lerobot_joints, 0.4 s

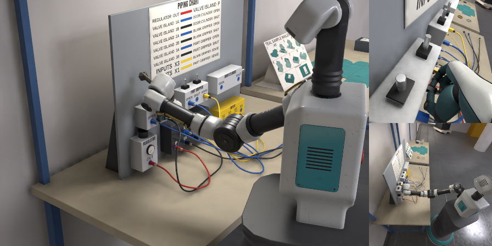R joints 48 21 56 -22 -92 99, 576 -534 206, 33 -7 -94, -34 -94 -5, 0, tips 17 37 105, 18 59 108, 7 46 62, -10 44 55, -22 42 50. Torso joints 415. Base. Camera -35 1102 963, 28 -87 -40, -95 -30 -1
{"j1.pos": 48.3, "j2.pos": 20.6, "j3.pos": 56.3, "j4.pos": -22.5, "j5.pos": -91.7, "j6.pos": 99.4, "grip.pos": 0, "thumb_x.pos": 17.0, "thumb_y.pos": 36.9, "thumb_z.pos": 104.6, "index_x.pos": 18.2, "index_y.pos": 58.9, "index_z.pos": 107.7, "middle_x.pos": 6.6, "middle_y.pos": 45.7, "middle_z.pos": 62.1, "ring_x.pos": -9.9, "ring_y.pos": 43.7, "ring_z.pos": 55.4, "little_x.pos": -21.9, "little_y.pos": 41.9, "little_z.pos": 50.3, "t1.pos": 414.9, "forward.pos": 0.0, "left.pos": 0.0, "turn_left.pos": 0.0}

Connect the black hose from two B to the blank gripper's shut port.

{"j1.pos": 46.8, "j2.pos": 20.8, "j3.pos": 59.3, "j4.pos": -21.9, "j5.pos": -93.0, "j6.pos": 98.7, "grip.pos": 0, "thumb_x.pos": 21.3, "thumb_y.pos": 59.1, "thumb_z.pos": 89.0, "index_x.pos": 23.8, "index_y.pos": 34.8, "index_z.pos": 90.8, "middle_x.pos": 6.6, "middle_y.pos": 45.7, "middle_z.pos": 62.2, "ring_x.pos": -10.0, "ring_y.pos": 43.9, "ring_z.pos": 55.0, "little_x.pos": -21.1, "little_y.pos": 41.1, "little_z.pos": 50.3, "t1.pos": 415.0, "forward.pos": 0.1, "left.pos": 0.0, "turn_left.pos": 0.0}
